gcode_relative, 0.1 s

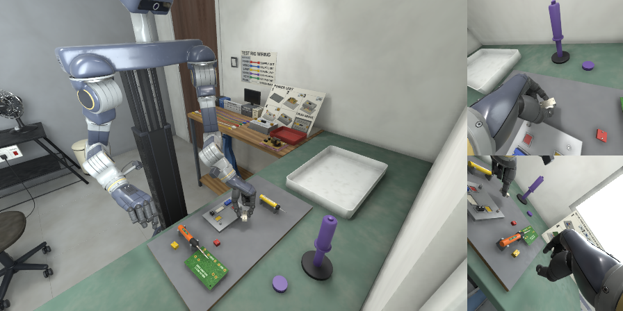R 390 -260 126, 37 -6 -93, 87 36 33, 17, tips 15 25 124, 15 70 126, 7 43 74, -10 40 66, -21 39 59. L 530 13 74, 26 -25 -93, -74 -67 -3, 9, tips 15 -28 125, 15 -61 126, 7 -44 67, -10 -41 60, -21 -40 54. Base. Camera 897 -364 631, -63 58 -52, 68 73 -2

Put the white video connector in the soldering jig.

T1 G91 G1 X0.0 Y0.0 Z0.0 A0.0 B0.0 C0.0 S17.6
T2 G91 G1 X-12.3 Y-1.8 Z1.3 A-0.4 B0.9 C-5.2 S0.0
